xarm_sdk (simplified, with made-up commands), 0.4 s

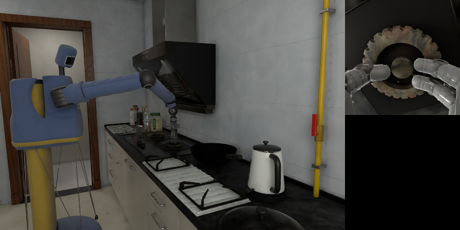R 868 -153 40, -2 -6 -100, 41 91 -6, 35, tips 0 -31 158, 15 27 160, -15 27 161. Base. Camera 243 -1937 496, 32 94 -12, 94 -33 -2
arm.set_servo_cartesian([867.7, -153.1, 40.2, -176.6, 0.4, 156.1])
arm.set_gripper_position(194)
arm.move_thumb(0.0, -30.7, 158.4)
arm.move_index(15.2, 26.6, 160.4)
arm.move_middle(-15.2, 26.7, 160.7)
base.move(0.0, 0.0, 0.0)

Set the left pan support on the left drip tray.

arm.set_servo_cartesian([866.6, -153.3, 81.9, -176.7, 0.3, 156.1])
arm.set_gripper_position(249)
arm.move_thumb(0.0, -34.6, 158.5)
arm.move_index(15.2, 32.6, 160.4)
arm.move_middle(-15.2, 32.7, 159.7)
